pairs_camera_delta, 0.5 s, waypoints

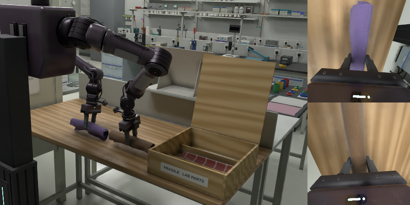R -109 186 1625, 7 90 43, 57 -39 72, 43. L -353 127 1791, -14 98 13, -56 3 -83, 41. Base. Camera 1544, 4 -96 -28

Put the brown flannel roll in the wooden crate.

R: position x=+1 y=-17 z=+8 rotation rx=+0.2 ry=+0.0 rz=-0.1 grip=-4 | L: position x=-3 y=-17 z=-1 rotation rx=-0.3 ry=+0.0 rz=+0.0 grip=-4 | base forward=+0 left=+0 turn_left=+0.0
